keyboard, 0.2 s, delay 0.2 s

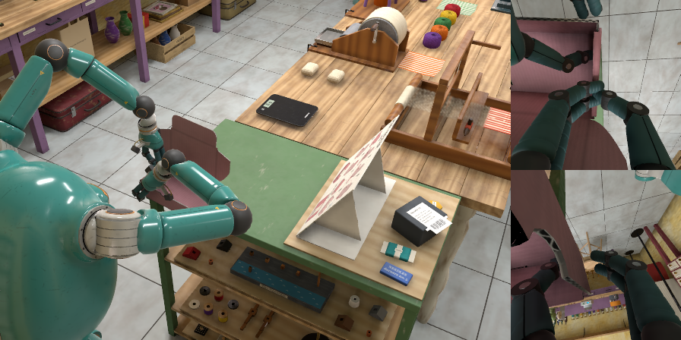R -353 1179 1301, -55 80 24, -57 -15 -81, 44, tips 0 -59 146, 12 1 142, -12 5 144. L -312 1131 1394, 7 100 0, -82 6 58, 0, tips 0 3 142, 12 4 141, -12 3 142. Base. Camera 2057, 1 63 77, 100 -2 0

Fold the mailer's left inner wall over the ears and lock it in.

R> x2 L> d2 r11 s2
